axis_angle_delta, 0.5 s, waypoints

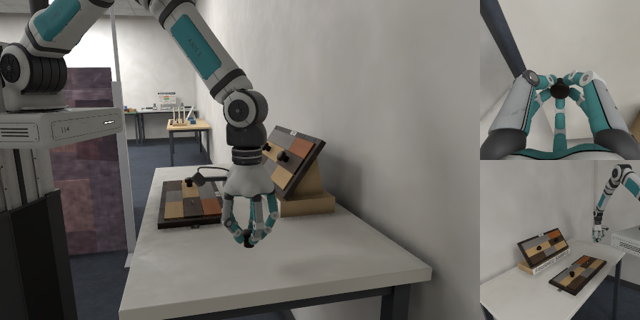R 622 -123 80, 1 0 -100, 67 74 0, 28, tips 0 -22 147, 21 -7 146, 13 18 146, -13 18 146, -21 -7 146. Base. Camera 723 -730 364, -18 96 -21, 98 18 -2

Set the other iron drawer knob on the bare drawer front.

position: -5.2 7.1 0.0; rotation: 0.00 0.01 1.00 34.2; gripper: 1.3; thumb: 0.0 0.9 -0.4; index: -1.1 0.4 -0.6; middle: -0.7 -1.0 -0.6; ring: 0.8 -1.1 -0.7; little: 1.1 0.4 -0.6
base: 0.0 0.0 0.0
